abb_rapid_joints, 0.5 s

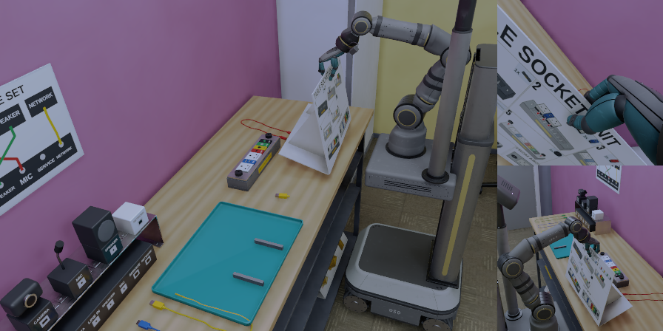R joints 6 -33 17 108 5 67 7, 340 105 297, 0 0 -100, 100 7 0, 0, tips 13 31 104, 17 43 105, 3 43 105. Torso joints 444. Base. Camera -51 1486 900, 40 -73 -56, -90 -42 -10
MoveAbsJ [6.0,-32.7,17.4,108.3,5.2,66.6,7.1], vmax, fine, tool0;
g_MoveTo 0.0;
Set_thumb [12.9,31.3,104.2];
Set_index [16.9,42.6,105.2];
Set_middle [3.5,43.2,104.9];
Set_torso [443.8];
Set_base [0.0,0.0,0.0];

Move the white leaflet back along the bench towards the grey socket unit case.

MoveAbsJ [8.0,-29.4,20.1,110.9,3.7,62.9,10.8], vmax, fine, tool0;
Set_thumb [13.9,41.5,100.7];
Set_index [16.6,36.0,102.6];
Set_middle [3.5,39.3,102.9];
Set_base [0.0,-0.1,0.0];
